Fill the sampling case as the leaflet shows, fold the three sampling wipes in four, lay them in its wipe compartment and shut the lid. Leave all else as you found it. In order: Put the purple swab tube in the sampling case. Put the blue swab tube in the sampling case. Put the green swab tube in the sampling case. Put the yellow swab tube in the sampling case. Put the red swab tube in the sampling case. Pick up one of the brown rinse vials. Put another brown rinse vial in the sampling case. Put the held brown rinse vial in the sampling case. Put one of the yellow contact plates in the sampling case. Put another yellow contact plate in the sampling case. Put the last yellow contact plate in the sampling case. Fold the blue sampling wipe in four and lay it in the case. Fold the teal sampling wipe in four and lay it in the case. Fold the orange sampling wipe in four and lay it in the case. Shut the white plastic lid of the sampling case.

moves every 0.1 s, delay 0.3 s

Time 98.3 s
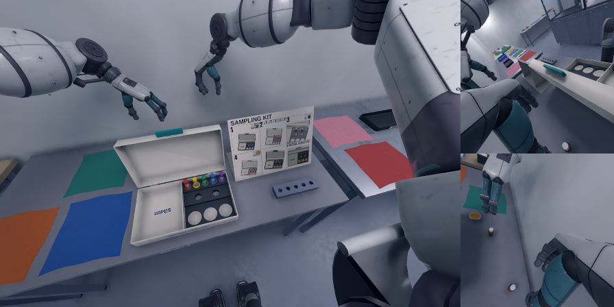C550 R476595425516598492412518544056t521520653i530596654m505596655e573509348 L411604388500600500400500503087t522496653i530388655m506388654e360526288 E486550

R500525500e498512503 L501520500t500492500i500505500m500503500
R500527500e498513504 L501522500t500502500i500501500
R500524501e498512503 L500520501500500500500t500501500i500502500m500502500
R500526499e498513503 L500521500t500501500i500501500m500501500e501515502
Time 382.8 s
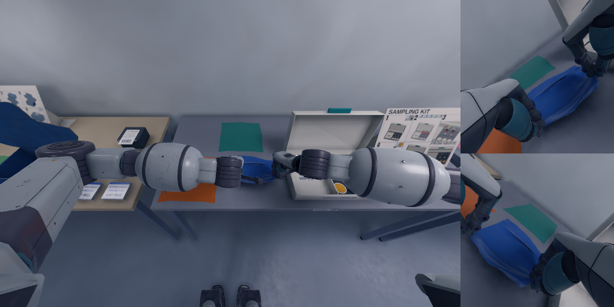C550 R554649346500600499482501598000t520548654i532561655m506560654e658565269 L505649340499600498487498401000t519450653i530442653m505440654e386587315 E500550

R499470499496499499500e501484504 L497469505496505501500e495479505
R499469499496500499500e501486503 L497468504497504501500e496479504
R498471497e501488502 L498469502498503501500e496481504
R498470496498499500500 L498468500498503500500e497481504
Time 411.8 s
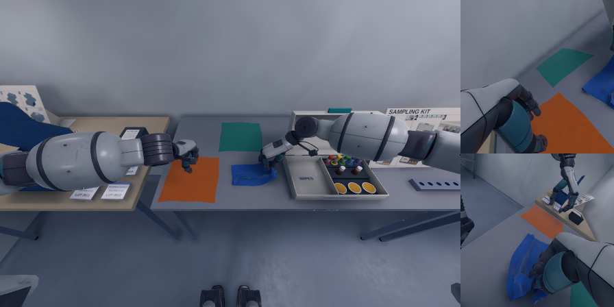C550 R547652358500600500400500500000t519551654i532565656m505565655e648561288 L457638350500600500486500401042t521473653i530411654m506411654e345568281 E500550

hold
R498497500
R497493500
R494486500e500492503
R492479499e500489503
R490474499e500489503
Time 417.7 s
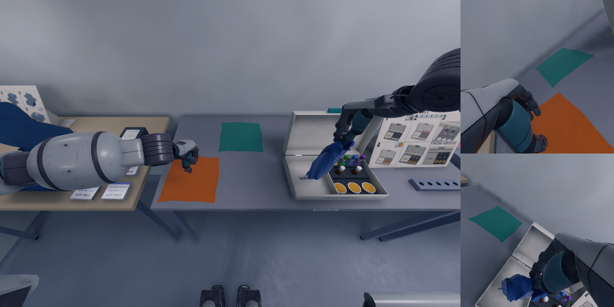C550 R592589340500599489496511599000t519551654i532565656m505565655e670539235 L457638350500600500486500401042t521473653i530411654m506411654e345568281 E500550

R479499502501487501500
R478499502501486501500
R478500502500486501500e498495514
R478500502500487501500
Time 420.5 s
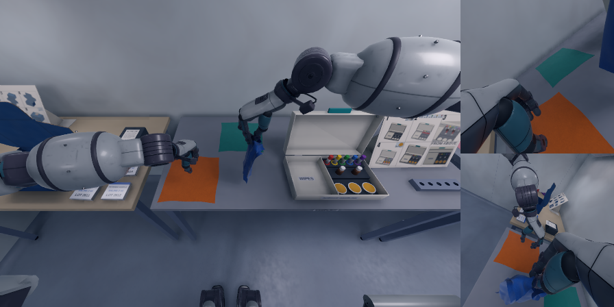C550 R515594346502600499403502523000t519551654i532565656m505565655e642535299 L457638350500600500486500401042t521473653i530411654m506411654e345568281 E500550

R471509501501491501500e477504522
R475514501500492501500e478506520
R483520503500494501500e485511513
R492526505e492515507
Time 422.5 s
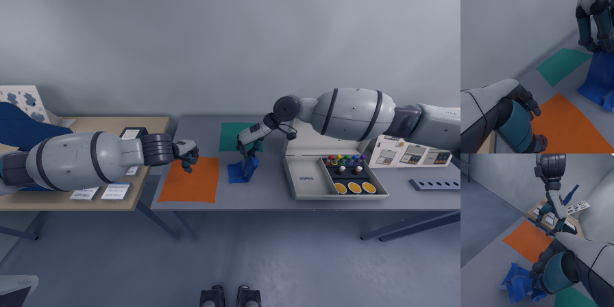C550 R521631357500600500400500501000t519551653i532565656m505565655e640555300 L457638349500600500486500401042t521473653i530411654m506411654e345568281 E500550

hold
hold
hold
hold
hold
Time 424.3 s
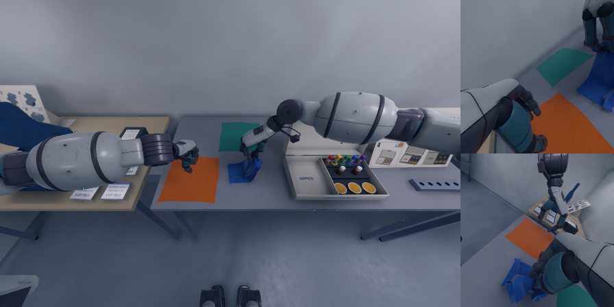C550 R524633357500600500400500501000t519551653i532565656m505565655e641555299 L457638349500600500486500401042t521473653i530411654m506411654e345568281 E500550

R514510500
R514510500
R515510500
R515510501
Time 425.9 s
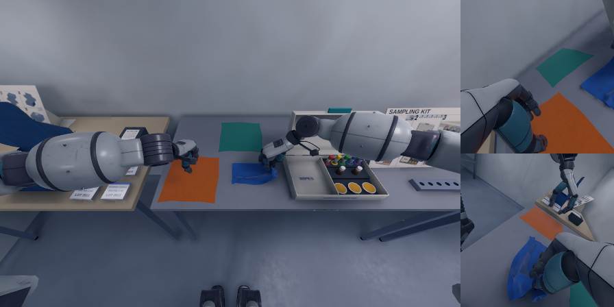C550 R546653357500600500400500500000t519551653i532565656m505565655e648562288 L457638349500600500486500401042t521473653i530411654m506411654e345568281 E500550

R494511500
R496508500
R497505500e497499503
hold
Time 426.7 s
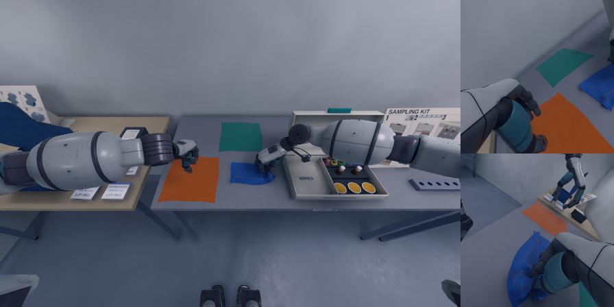C550 R543661358500600500400500500000t519551653i532565656m505565655e645566291 L457638350500600500486500401042t521473653i530411654m506411654e345568281 E500550

R500502500
R500503500
R500504500
hold
hold
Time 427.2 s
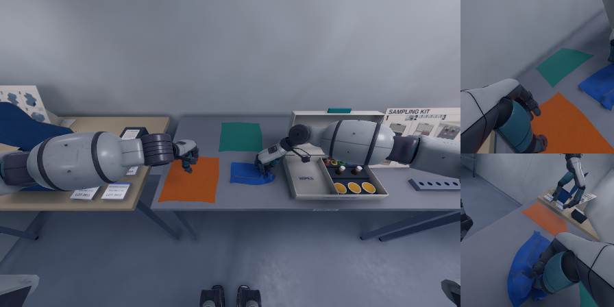C550 R543661357500600500400500500000t519552653i532565656m505565655e645566291 L457638350500600500486500401042t521473653i530411654m506411654e345568281 E500550

hold
R500502500
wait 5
R501502500t506526489i497483492m502492495
R502502500t504504497i498501498m501507499
R503502500t502478501i499520501m501518500
R503502500t503473501i499524500m500523500
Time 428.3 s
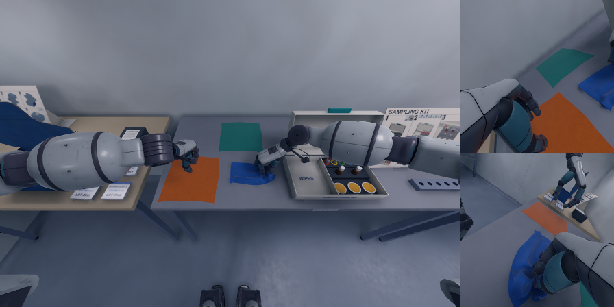C550 R543662358500600500400500500000t519552653i532565656m505565655e645566291 L457638350500600500486500401042t521473653i530411654m506411654e345568281 E500550

R503501500t502466500i498523499m500521499
R503502500t501475498i498524497m500519499
R504501500t501482497i498518497m500510500
R504500500t501489498i499514498m500507501
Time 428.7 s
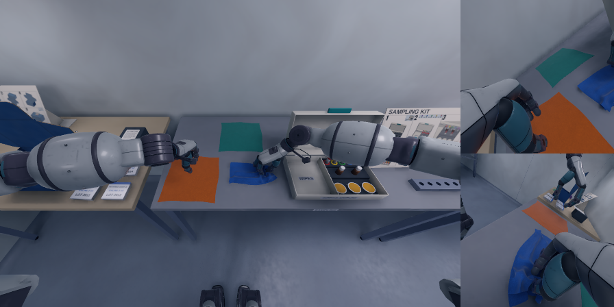C550 R544662358500600500400500500030t521533654i531583655m506584655e646566290 L457638350500600500486500401042t521473653i530411654m506411654e345568281 E500550

R503500500t500503501i500500501
R503501500t499509502i501493502m500501501
R503501500i501491502m501499501
R504501500
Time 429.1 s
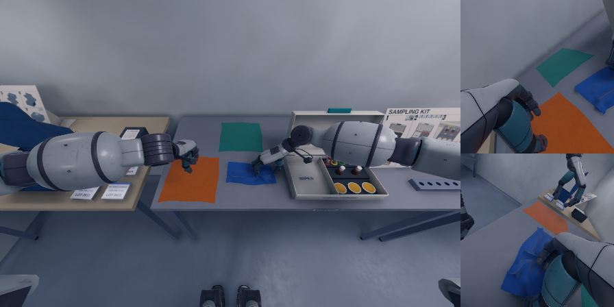C550 R545662357500600500400500500069t522511651i529603652m506598654e646566289 L457638350500600500486500401042t521473653i530411654m506411654e345568281 E500550

R504501500m500497500
R504501501t500501500
R504501501m500497500
R504501500
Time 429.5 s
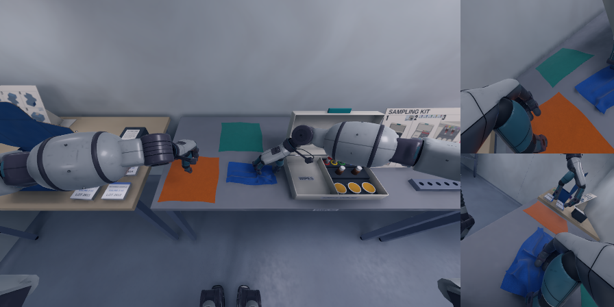C550 R547662357500600500400500500055t522521653i530595654m506597655e647566289 L457638350500600500486500401042t521473653i530411654m506411654e345568281 E500550

R503502500m500498500
R503502500
R503502500
hold
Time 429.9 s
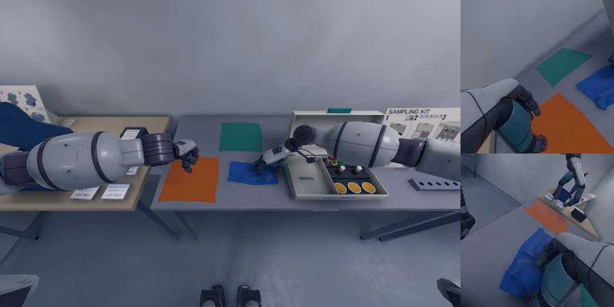C550 R548662357500600500400500500053t522521653i530594654m506595654e648566288 L457638350500600500486500401042t521473653i530411654m506411654e345568281 E500550

hold
R500502500
hold
hold
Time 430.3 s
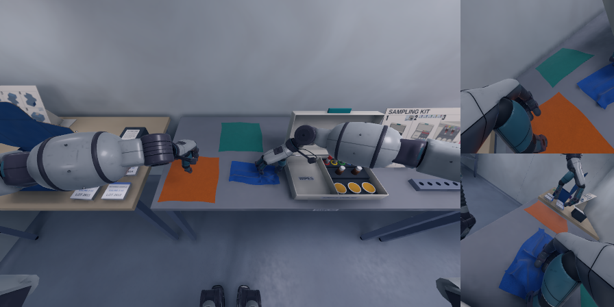C550 R549662357500600500400500500052t522521653i530594654m506594654e648566287 L457638350500600500486500401042t521473653i530411654m506411654e345568281 E500550

L502500501500502500500t500501500i500499500m500499500
R500501500m500500501 L505500502500504500500
R500499500i501499501 L509501504500507501500
R500497500 L513501505500510500500m500499500
R500495500499501500500 L517501506500513500500
R499492500 L519501506500516500500
R499490500500501500500i499501499 L520502507500517500500
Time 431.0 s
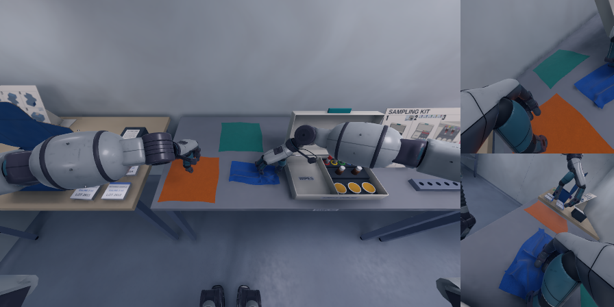C550 R549662357500600500400500500052t522521653i530594655m506594655e648566287 L460638351500600500478500403043t521474653i530410654m506410654e346568284 E500550

R499489500500502500500t500502500i499497499m500497499 L520502507500517499500
R498489499500502500500t500501500m500499499 L520502507500517499500
R497489497500502500500t500508499i500493499m500497499 L521501507500518500500e510494516
R494492494t500501500i500499500m500499500 L521501507500518500500e511493518
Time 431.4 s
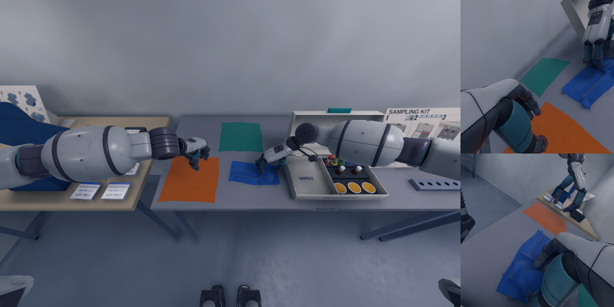C550 R549658357500600500400500502052t522521653i530594655m506594655e649564287 L468639354499600500455500411044t521474653i530410654m506410654e350568289 E500550

R491495492t500502500i500499500 L521501508500517499500e512494518
R489499491t500510498i500494499m500496499 L521502507499517499500
R488498491t499500500i500501500m500499500 L521501507500517500500
R488499490t500499500 L522502508500517500500
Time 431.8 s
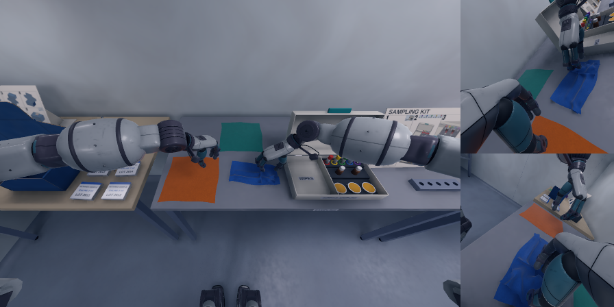C550 R547654355500600500400500504044t522526653i530589654m506591654e650563286 L477639356499600501433500426044t521474653i530410654m506410654e354565296 E500550

R489500490e499497502 L523504507499517499500
R489499491 L525504508499517499500
R489499491 L527505508500517500500
R488501491 L530508507500517500500
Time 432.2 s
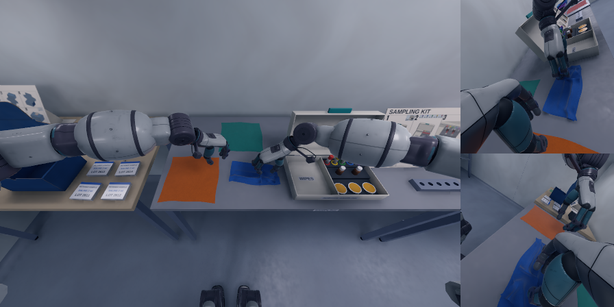C550 R542654351500600500400500504042t521527653i530589654m506590654e649562287 L487640359499600500416500446044t521474653i530410654m506410654e362563304 E500550

R487501493 L533508507500516500500
R486501495 L534510507500514500500e532505524
R487501496 L534512507500512500500e533507522
R488502498 L534512507500512499500e533510519
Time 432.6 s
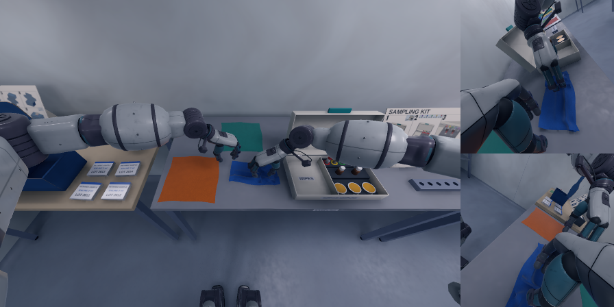C550 R536653347500600500400500504044t522526653i530590654m506590654e648563288 L499643363499600500405500469044t521474653i530410654m506410654e374564315 E500550

R489502499 L534512505500511499500
R492504498 L533513505500511500500
R494505498 L532513506500510500500
R497505499 L528512505500508500500
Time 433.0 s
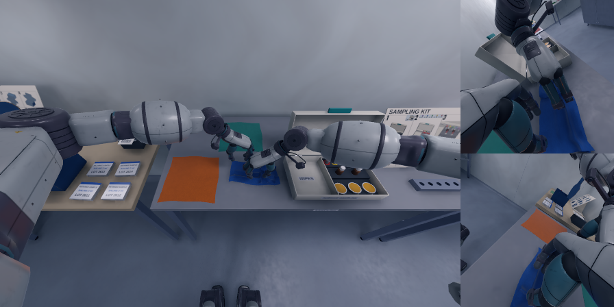C550 R531654346500600500400500504044t522526653i530590654m506590654e646564291 L514648366500600500401500488044t521474653i530410654m506410654e389568323 E500550

R499504500 L520513503501506500500
R500503500 L511511502501504499500e513505504
R500502500 L503509500e505503501
hold
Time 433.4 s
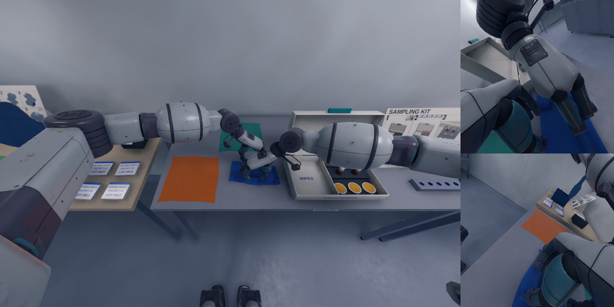C550 R528656345500600500400500504044t522526653i530590654m506590654e644565292 L527653367500600499400500503044t521474653i530410654m506410654e402574328 E500550

L500502499
hold
hold
R501501500 L501501500
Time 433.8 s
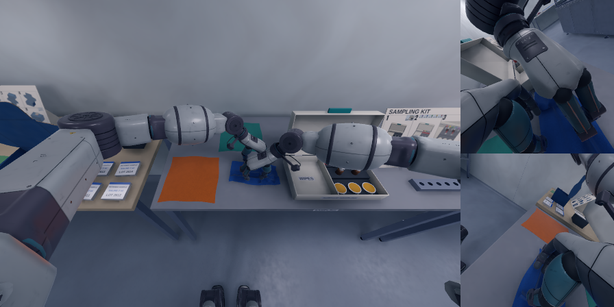C550 R529657346500600500400500504044t522526653i530590654m506590654e645565292 L529657368500600500400500505044t521474653i530410654m506410654e403575328 E500550

R501502500 L501502499
R501504500 L502505498
R501506500500501500500 L503507498500499501500
R501507500 L503508498
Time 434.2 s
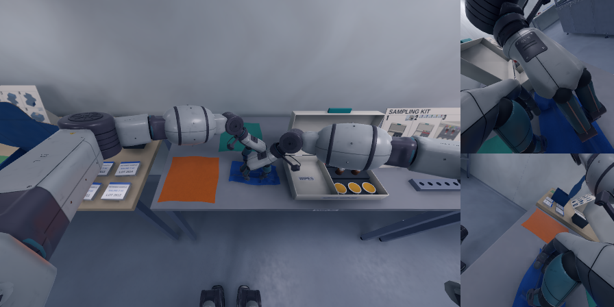C550 R529657346500600500400500504044t522526653i530590654m506590654e645565292 L530657368500600500400500505044t521474653i530410654m506410654e403575328 E500550

R502507500 L503507499
R501505500 L501506499
R500503499 L500504499
hold
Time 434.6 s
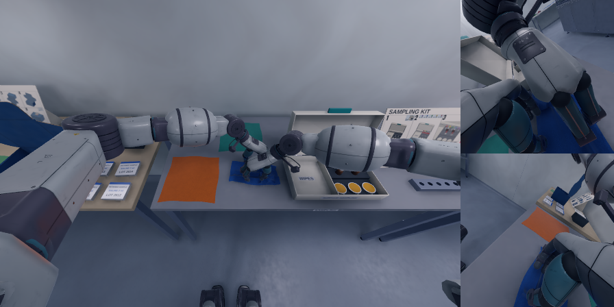C550 R529660346500600500400500505044t522526653i530590654m506590654e644567292 L531660367499600500400499504044t521474653i530410654m506410654e405576329 E500550

hold
hold
R500500501
hold
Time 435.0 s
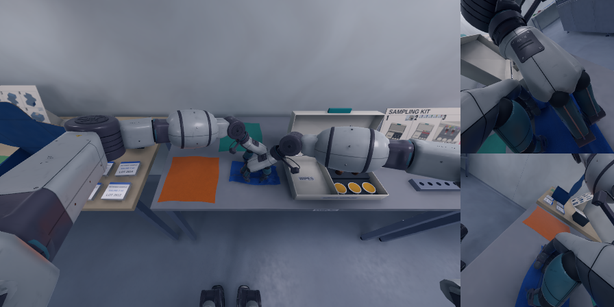C550 R530661346500600500400500505044t522526653i530590654m506590654e644567292 L531661367500600500400500504044t521474653i530410654m506410654e405577328 E500550

Rt499499501
hold
R500501500 L500501500
R500503500 L500503500
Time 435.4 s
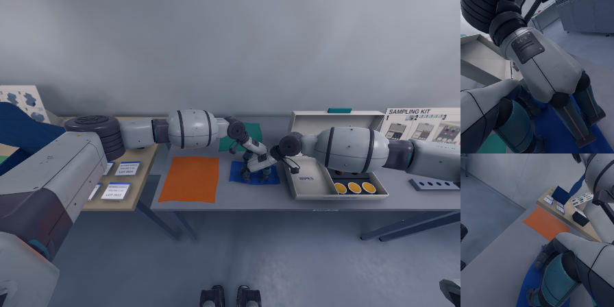C550 R529661346500600500400500505044t522526653i530590654m506590654e644567292 L531661367500600500400500504044t521474653i530410654m506410654e405577328 E500550

R500503500 L500503500
R500503500 L500503500
R500503500t500501499 L500503500
R500503500 L500504500
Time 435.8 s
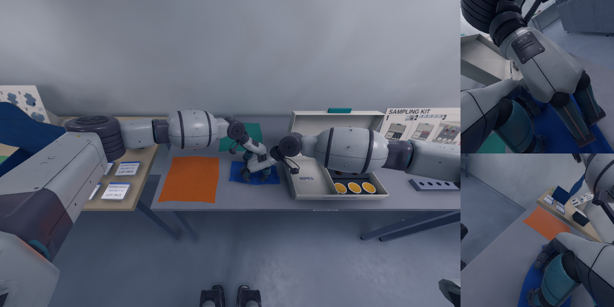C550 R529662346500600500400500505045t521525654i530590654m506590654e644568292 L531662367500600500400500504044t521474653i530410654m506410654e405578328 E500550

R500503500 L500503500
R500504500 L500504500
Rt501500500
Ri500500501 Lt501500500i500499500
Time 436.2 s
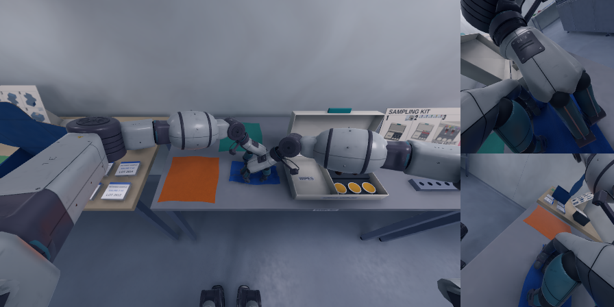C550 R529662346500600500400500505044t521526653i530590654m506590654e644568292 L531663367500600500400500504044t521474653i530410654m506410654e405578328 E500550

Ri500502501 Li500499501
Rt501504500i500499500m500499500
Rt501507499i500497499m500498499 Lt501500501i500498501
Rm500498500
Rt500504500i500498500
Rt500500501i500500501 L500503501t501500500
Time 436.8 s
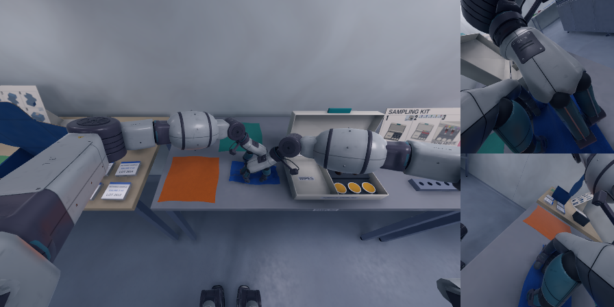C550 R529662346500600500400500505041t521528653i529589654m506589654e644568292 L531663367500600500400500504044t521475653i530411655m506410654e405578328 E500550

R501502501 L500503501500500499500i500497500
Rm500499500
Lt501500500
Rm500498500 L500502500
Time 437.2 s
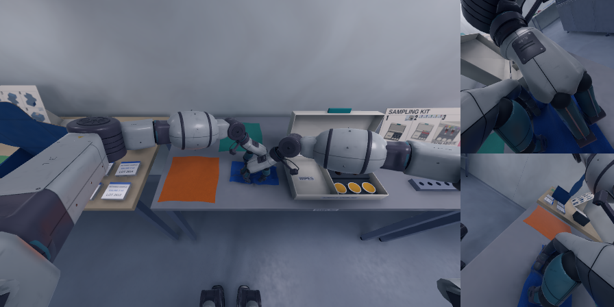C550 R529662346500600500400500505036t522531653i529587654m506588654e644568292 L531663367500600500400500504044t521474653i530410655m506410654e405578328 E500550

hold
Lt501501500
hold
Li501500500
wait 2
R501504500 L500503500
R501504500500500501500 L500503500500500501500
Li499500500
L500504501
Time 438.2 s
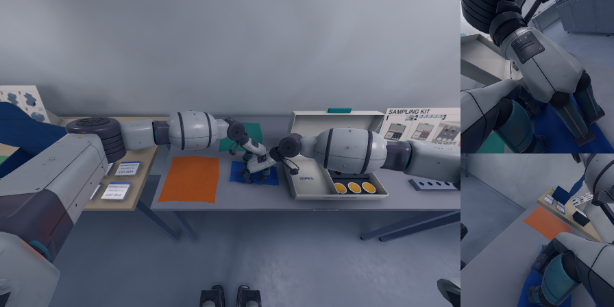C550 R529662346500600500400500505035t522531653i529587654m506586654e644568292 L531663367500600500400500504044t521474653i531409655m506410654e405579328 E500550

hold
R500503501
hold
hold
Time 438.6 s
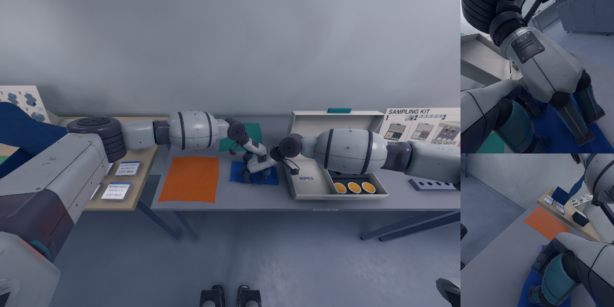C550 R529662346499600500400499505035t522531653i529587654m506586654e644568292 L531663367500600500400500504044t522475653i530410654m506410654e406578328 E500550

R501503500
Rt500506499i500495499m500498500 L499503501t500497500i500503500m500504500
Rt501516497i500489498m500494499 Lt499495500i500504500m500505500
Rt502526492i500483495m500491497 Li500505500m500505500
Rt502525492i500484495m500491497 Lt500496500i500505500m500505500
Rt501517494i500488497m500492498 Lt500496500i500505500m500505500
R500501500 Lt500496500i500505500m500505500
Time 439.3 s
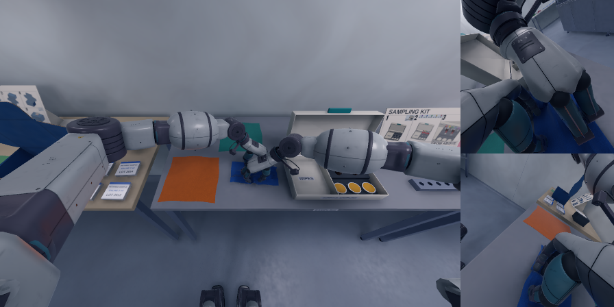C550 R529663346499600500400499505021t522540651i529580653m506582654e644568292 L531663367500600500400500504039t522472653i530412654m506413654e405578328 E500550

R500503500t501510497i500491498m500495500 Lt500496500i500505500m500505500
Rt501512496i500489497m500495499 Lt500496500i500505500m500505500
R500504500t502513495m500494499 Lt500496500i500505500m500505500
Rt502515495i499488497m500494499 L500503500t500495500i500505500m500505500
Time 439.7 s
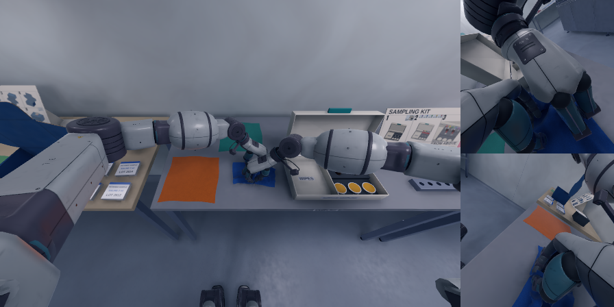C550 R529663346499600500400499505001t523552648i530572652m506575652e644569291 L531663367499600500400499504029t521468653i530418655m506419654e405578328 E500550

R501504500 Lt500495500i500505500m500505500
R501503500t502516494i499488496m500494498 Lt500495500i500505500m500505500
Rt502518493i500486495m501494498 Lt500495500i500505500m500505500
Lt500495500i500505500m500505500
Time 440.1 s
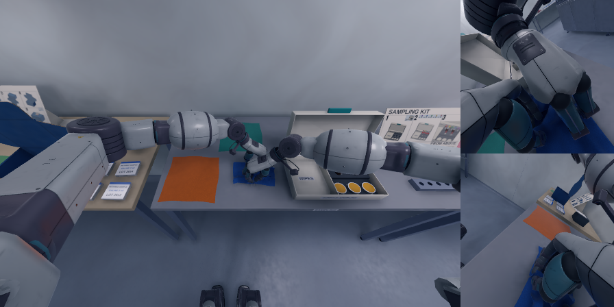C550 R529663346498600500400498505000t522551649i530571652m506572652e644569292 L531663367499600500400499504019t521464653i530423655m506425655e405578328 E500550

Lt500495500i500506500m500505500
R501503500m500495498 Lt500494500i500506500m500505500
Rt503518493i499486495 Lt500493500i500506500m500506500
Lt500498499i500506499m500506499
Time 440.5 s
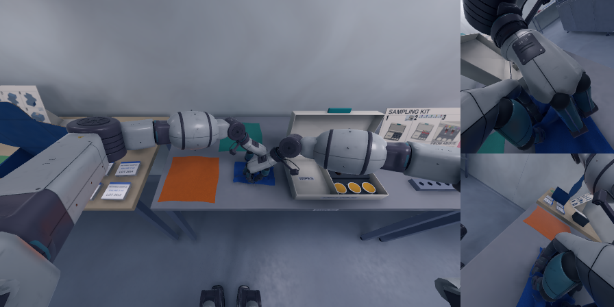C550 R529663346498600500400498505000t522552650i530571653m506570652e644569292 L531663367499600500400499504009t521459654i530429655m506431655e405578328 E500550

Ri499485495m500495498 Lt501490497i500508497m500504498
Rt503519492m500494498 L499503501t502478493i499516494m501507496
Lt503467488i499521491m501510494
R501503500t503520492i500484494 Lt503469488i499519492m501510495
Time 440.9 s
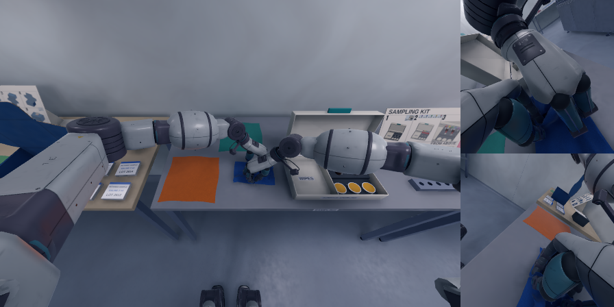C550 R529663346498600500400498505000t522552650i529571653m506569652e644569292 L531663367500600500400499504005t521459654i530431656m505435656e405578329 E500550

Rm501494498 Li499520491
L500503500
R500503500t503521492
hold
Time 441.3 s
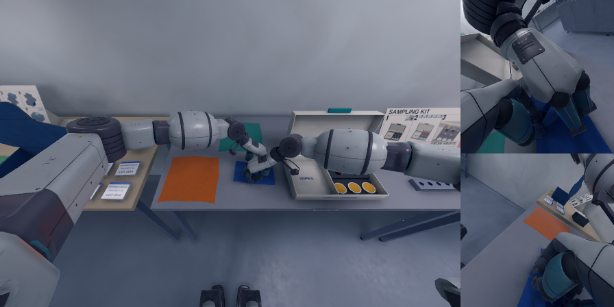C550 R529663346498600500400499505000t521551650i529570653m506569653e644569291 L531663367499600500400499504000t522453653i530435655m506439653e405578328 E500550

Rm500493497
Rt503521491i500483494
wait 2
Rt503522491i499483493
R501503499 L500502500
R501501499m501492497 L500501500
R501499500 L500498501t503471488
R501494500 L499494501
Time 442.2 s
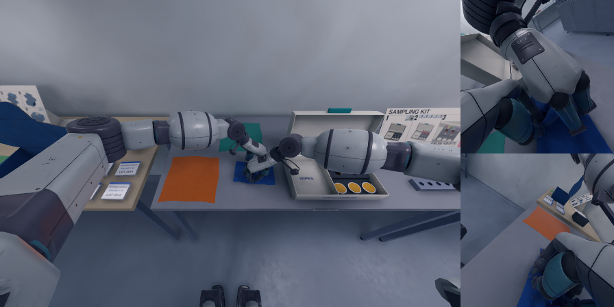C550 R529662346499600500400499505000t522551651i531570654m506568653e644569291 L531663367499600500400499504000t522452653i531435655m506440653e405578328 E500550

R500489500t503523490i498482493 L499490501
R500486499m500492496 L500487500
R500486498i499482493 L500487499
R500488499 L499488500
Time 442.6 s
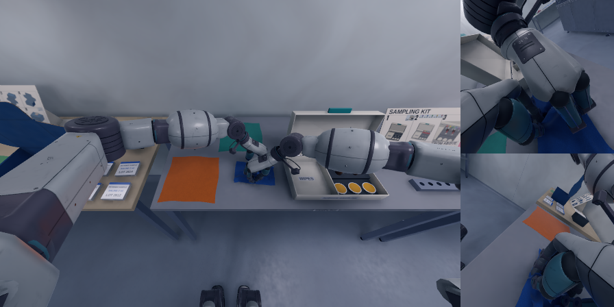C550 R530660346499600500400499505000t522551651i530570654m507568654e645567290 L531660367499600500400499504000t522452653i532435655m506440653e404577328 E500550

R500491500 L499490500
R500494500 L500494500
R500497499 L500497500
R500499499
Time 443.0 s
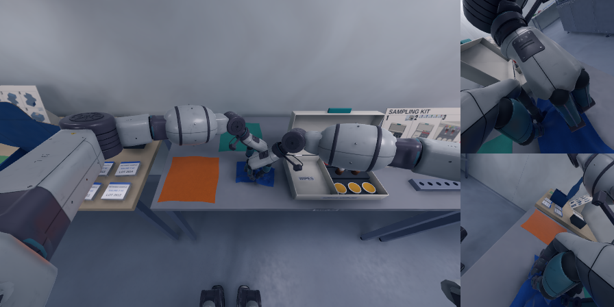C550 R530654346499600500400499505000t522551651i531569654m506568653e646565290 L530655367499600500400499504000t522452653i532435655m506440653e403574329 E500550

hold
hold
hold
hold
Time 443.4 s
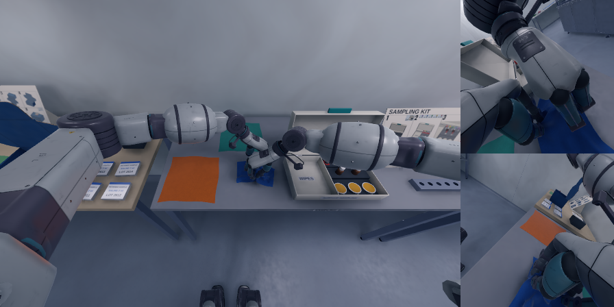C550 R530653345499600500400499505000t522551651i531569654m506568653e646565290 L530654367499600500400499504000t522452653i532435655m506440653e403574329 E500550

hold
L501501500
hold
L500501500
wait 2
R500497500 L500498500
R500493500 L500494500
R501487500500499500500 L500487500e498490502
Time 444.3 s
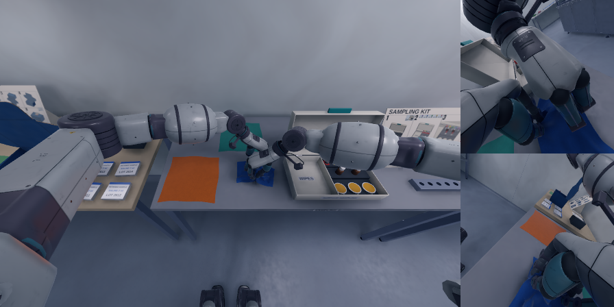C550 R530653345499600500400499505000t522551651i531569654m506568653e646565290 L531654367499600500400499504000t522452653i532435655m506440653e403574329 E500550

R501482499 L500481499e497487502
R500475500500499499500 L500475500500499500500e496486502
R500472499500499499500 L500472499e495485502
R500471499 L500471500499499499500e495485502
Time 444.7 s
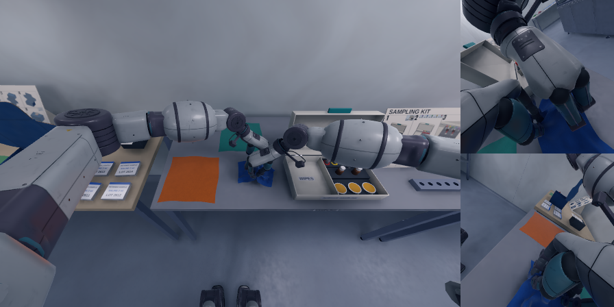C550 R530648345499600500400499504000t522551651i531569654m506568653e647563289 L531648367499600500400499504000t522452653i532435655m506440653e402571329 E500550

R500471499500499500500 L500470500
R500471499500498500500e502485500 L500471500500499500500
R501471499 L500471500
R501473500500499499500 L501473500500499500500
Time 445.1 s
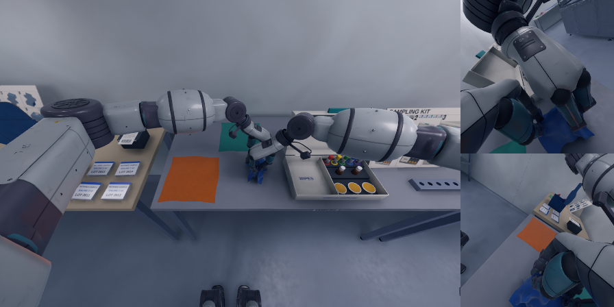C550 R530635345499600500400499502000t522551651i531569654m506568653e649558289 L531636366500600500400500502000t522452653i532435655m506440653e400564330 E500550

R500480499499499499500 L500479499
R499485500 L500485500
R500491500 L500492501
R500496500 L500497501
